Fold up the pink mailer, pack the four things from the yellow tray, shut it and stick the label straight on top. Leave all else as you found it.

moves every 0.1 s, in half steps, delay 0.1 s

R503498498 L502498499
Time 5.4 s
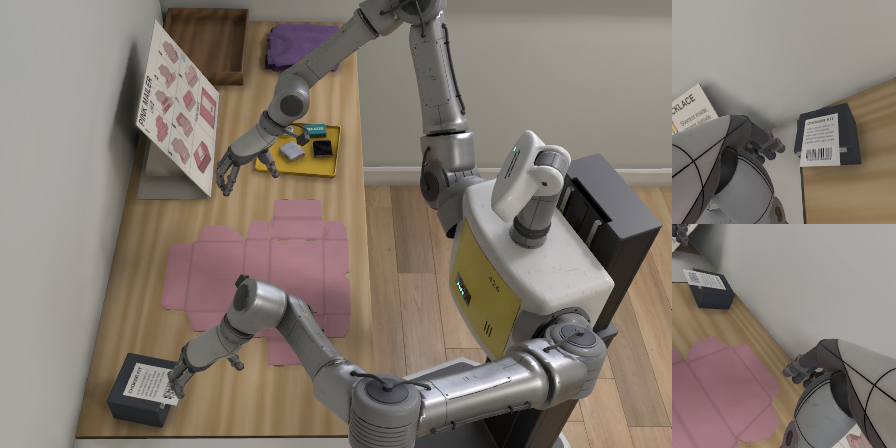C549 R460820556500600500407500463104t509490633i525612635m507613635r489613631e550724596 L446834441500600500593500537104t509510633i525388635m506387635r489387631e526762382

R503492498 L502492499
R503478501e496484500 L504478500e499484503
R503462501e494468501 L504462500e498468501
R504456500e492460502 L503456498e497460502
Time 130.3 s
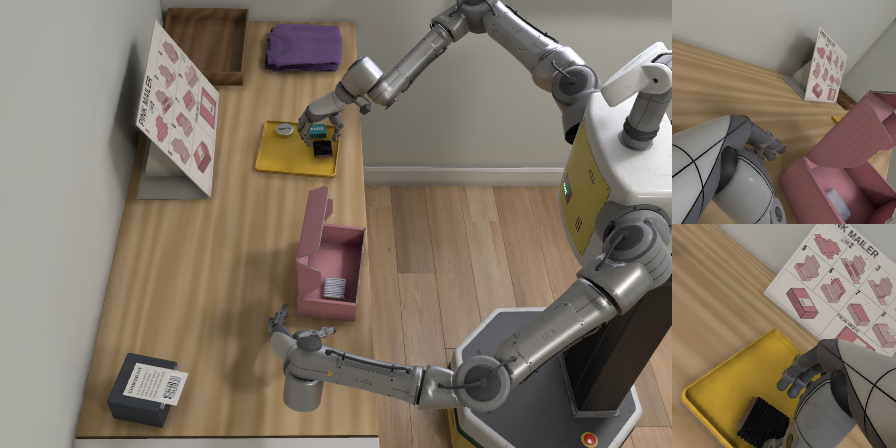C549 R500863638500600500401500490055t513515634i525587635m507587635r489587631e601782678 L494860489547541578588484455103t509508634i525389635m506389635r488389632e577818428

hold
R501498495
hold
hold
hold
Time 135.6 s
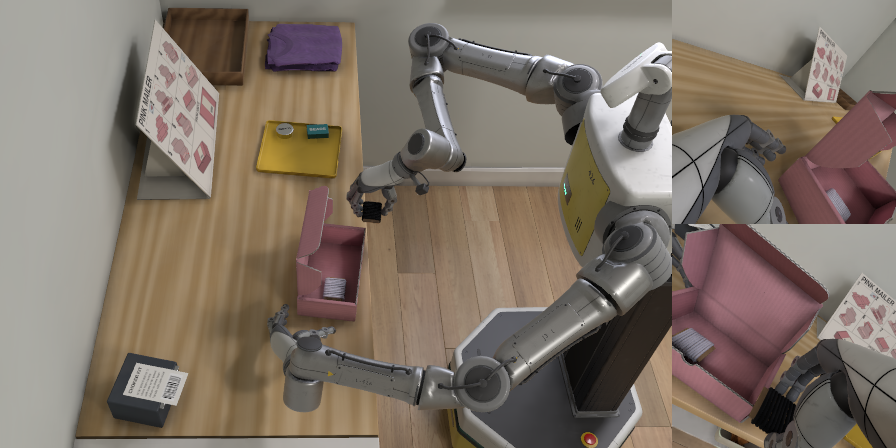C549 R531847556499600500400499509043t514521634i525580635m507581635r488580631e568792647 L494860489547541578588484455103t509508634i525389635m506389635r488389632e577818428

R451506401499506498500t498510498
R426514437t498510498
R417526471t498510498
R436548492t498510498e497522480
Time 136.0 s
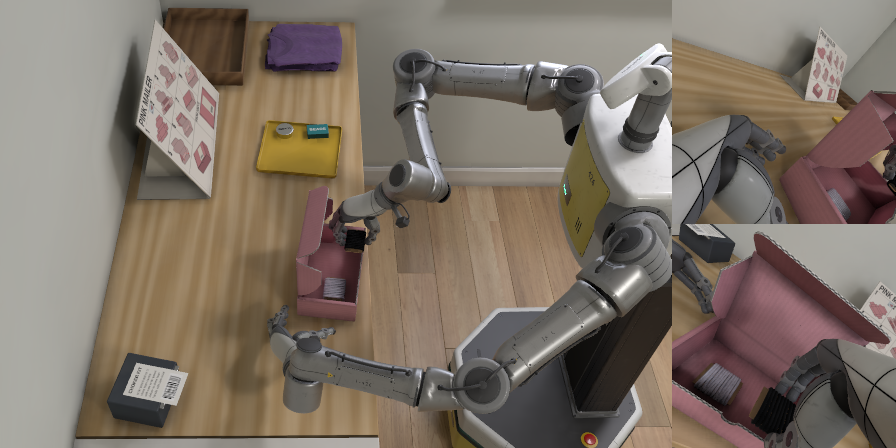C549 R519850538501600501401501512043t514521634i525580635m507580635r488580631e558795624 L494860488547541578588484455103t509508634i525389635m506389635r488389632e577818427

R463568501t498510498
R484576505499500503500t497510498
R496570505t497510498
R501552506t497510498
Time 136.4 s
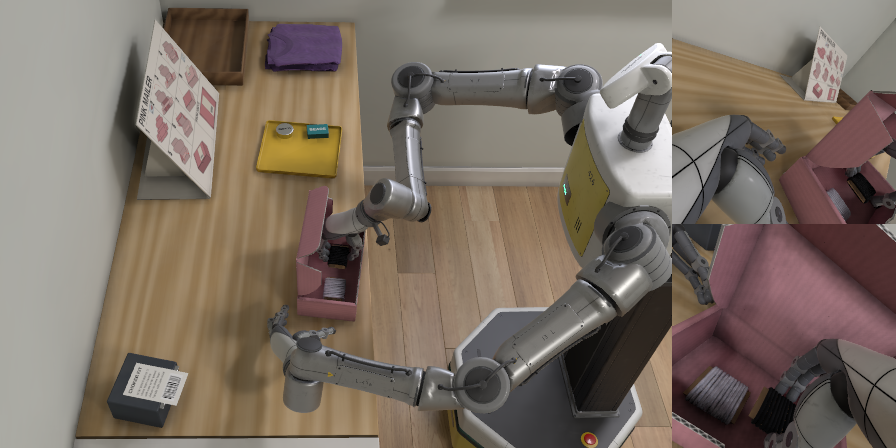C549 R511864536501600501401501512043t514521634i525580635m507580635r488580631e558802620 L494860488547541578588484455103t509508634i525389635m506389635r488389632e578818427

R503530505t497510498
R502512503t497510498
Rt497510498
Rt497510498
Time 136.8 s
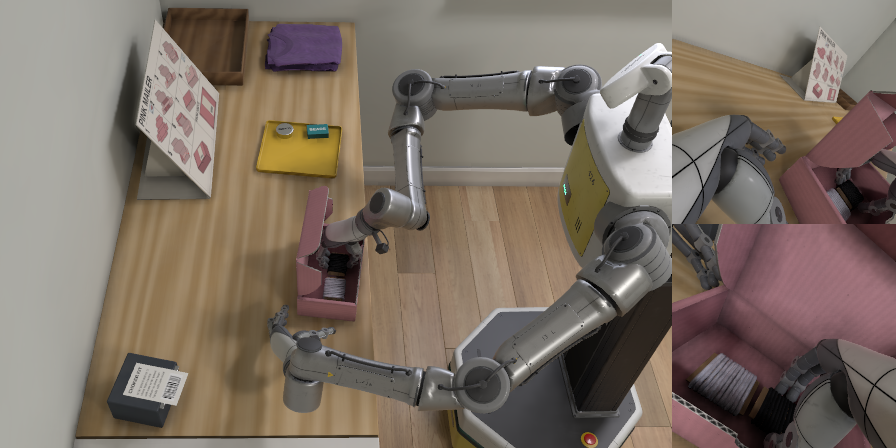C549 R511870537500600500401500512043t514521634i525580635m507580635r488580631e559807620 L494860488547541578588484455103t509508634i525389635m506389635r488389632e578818427

Rt497510498
Rt497510498
Rt497510498
R502498503t497510498
R503498505t496510498
R502498503t496510498
Rt496510498
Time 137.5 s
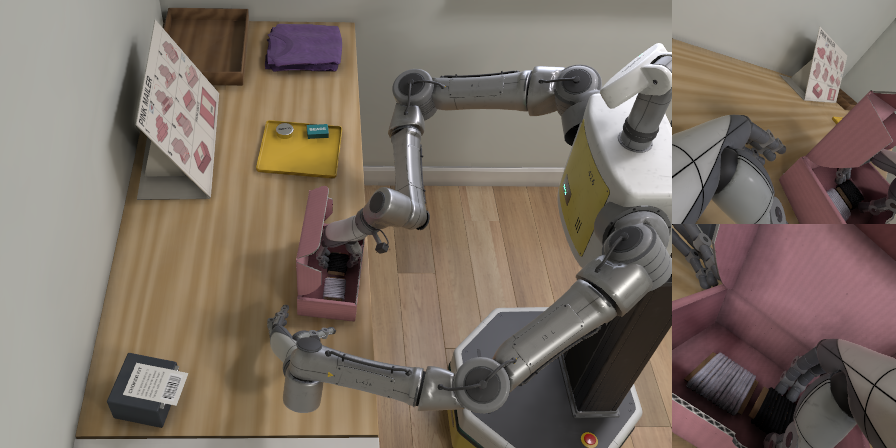C549 R511870537500600500401500512043t514521633i525580635m507580635r488580631e559807621 L494860488547541578588484455103t509508634i525389635m506389635r488389632e578818427

Rt496510498
Rt496509499i500495499
Rt498504500i500498500m500499500r500499500
Rt500499500i500501500m500501500r500501500
hold
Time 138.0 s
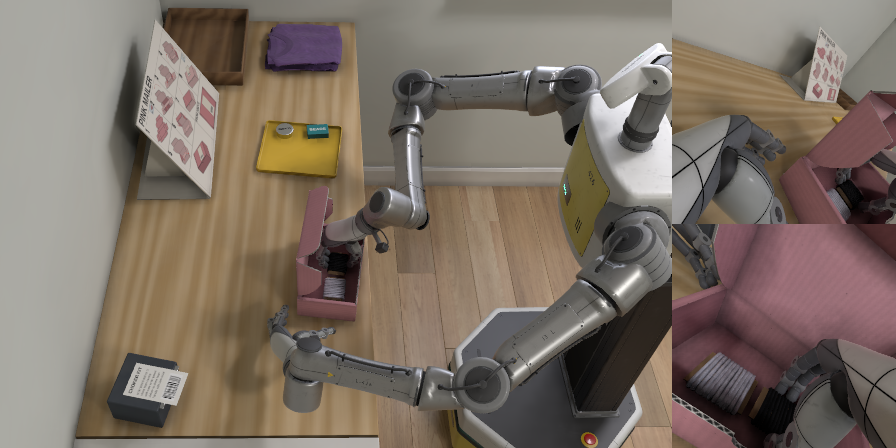C549 R511870537500600500401500512044t514520634i525580635m507580635r488580631e559807621 L494860488547541578588484455103t509508634i525389635m506389635r488389632e578818427

Ri500501500m500501500
Rt500500499i500501500m500501500r500501500
Rt500499500i500502500m500502500r500502500
Rt499496500i500506500m500505500r500506500
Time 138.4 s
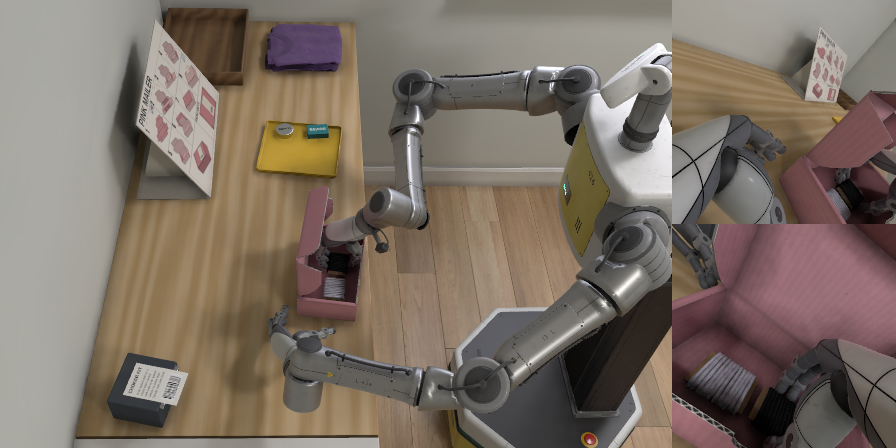C549 R511870537500600500401500512048t513518633i525582636m507582635r488582631e559807621 L494860488547541578588484455103t509508634i525389635m506389635r488389632e578818427

Rt499495500
Rt499497500
hold
R501472502e495482499
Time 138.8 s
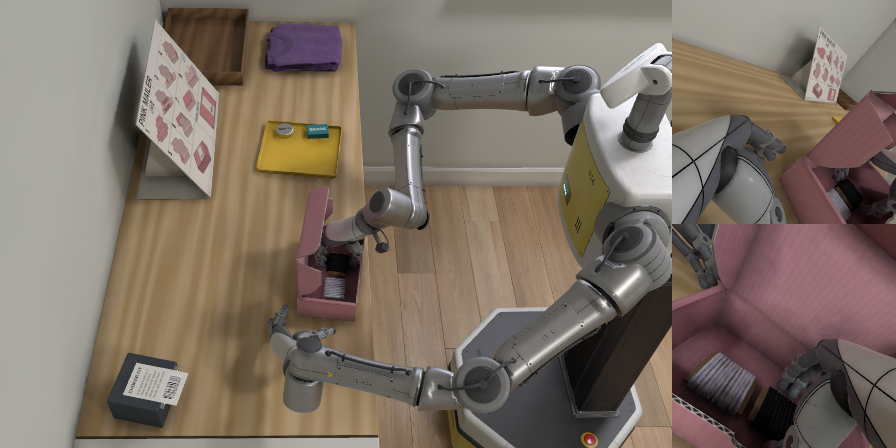C549 R511870537500600500401500512057t513514633i525588636m507587635r488587631e559807621 L494860488547541578588484455103t509508634i525389635m506389635r488389632e578818427

R501436502e490460503
R508416502e490450506
R516414504e491452505
R542430507e498464515
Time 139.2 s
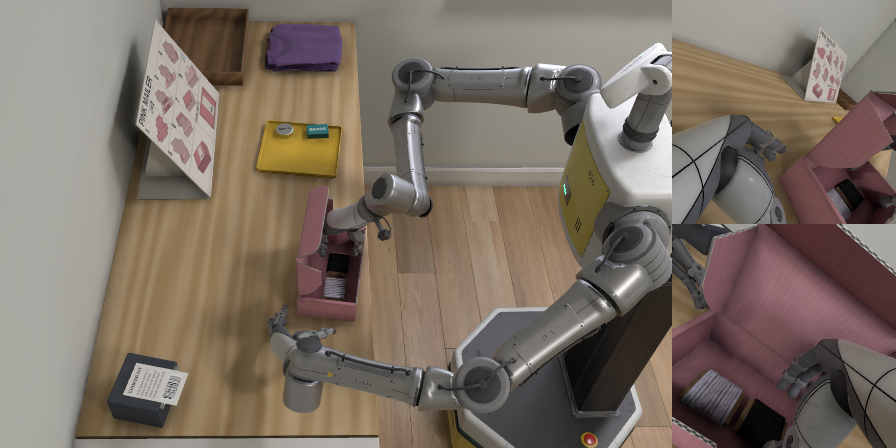C549 R512857537500600500401500512057t513514634i525588636m507587635r488587631e558800622 L494860488547541578588484455103t509508634i525389635m506389635r488389632e578818427

R572452515e505482523
R585472540500498500500e515492544
R575484569502496499500e528492572
R555492598501494497500e544488595
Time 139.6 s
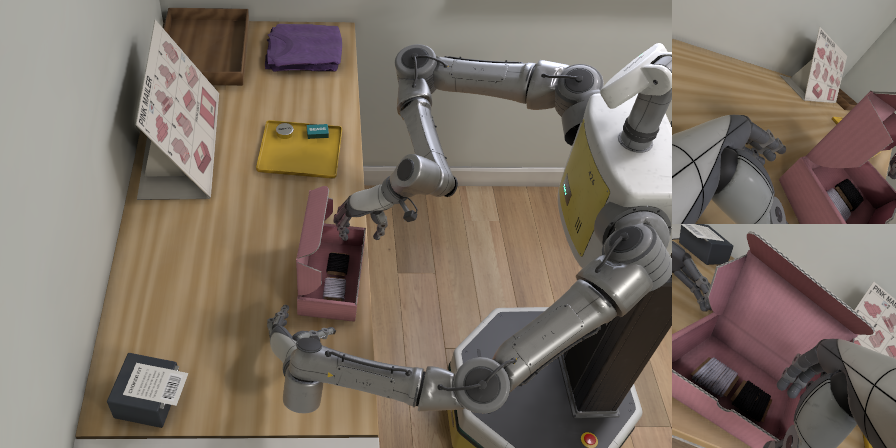C549 R526848543499600500401499511057t513514634i525588636m507587635r488587631e559795628 L494860488547541578588484455103t509508634i525389635m506389635r488389632e577818427

R533498616501492497500e562482617
R501502624e571480613
R468504620502496499500e572476599
R455504614500498500500e569474582
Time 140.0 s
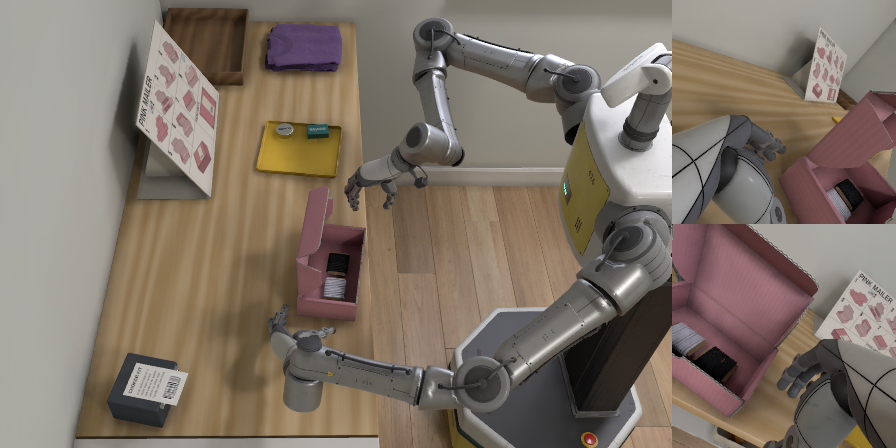C549 R530847568500600500400500507057t513514634i525588636m507587635r488587631e571791651 L494860489547541578588484455103t509508634i525389635m506389635r488389632e577818427

R454504610e566474570
R448504607500504500500e557478554
R437504604e541482536
R432506600e530484526
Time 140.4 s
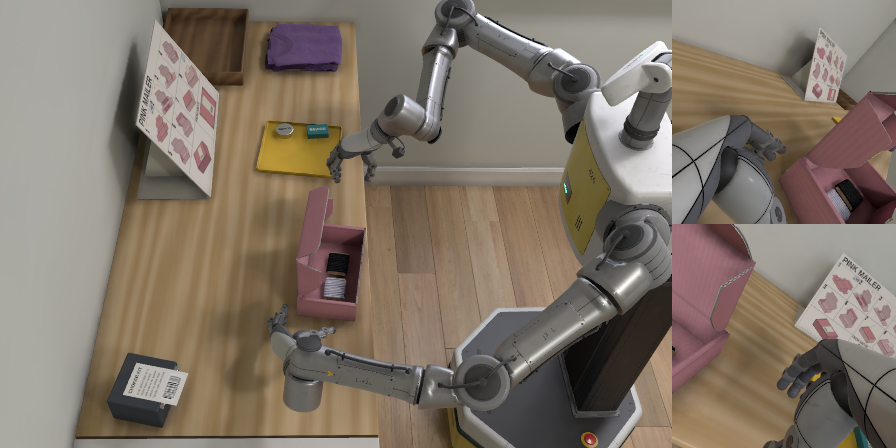C549 R518849591501600500400501507057t513514634i525588636m507587635r488587631e586785667 L494860489547541578588484455103t509508634i525389635m506389635r488389632e577818428

R429504599501504502500
R430504601
R430504601501504502500
R430504601
